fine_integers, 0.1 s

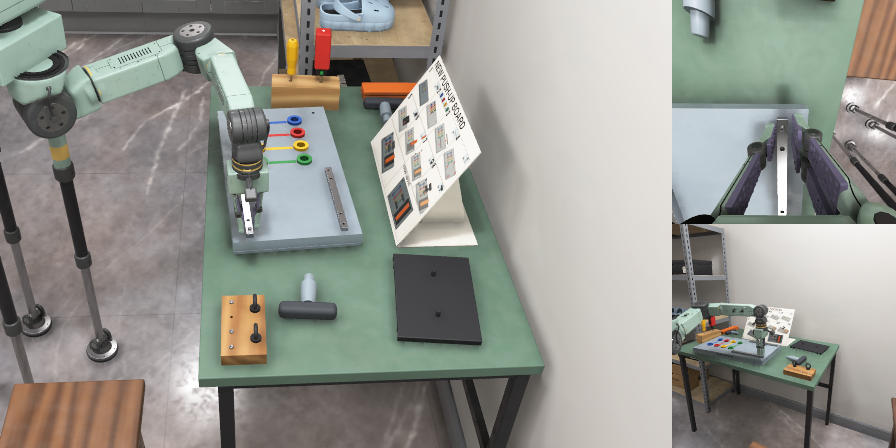R 709 37 84, 0 1 -100, -83 -56 -1, 19. Base. Camera 1365 -1124 1197, -28 71 -64, 91 41 6
70934,3743,8400,-27718,14645,3,1922,0,0,0

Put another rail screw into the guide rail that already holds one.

72413,-735,8969,-27713,14625,8,1922,16,-7,-1
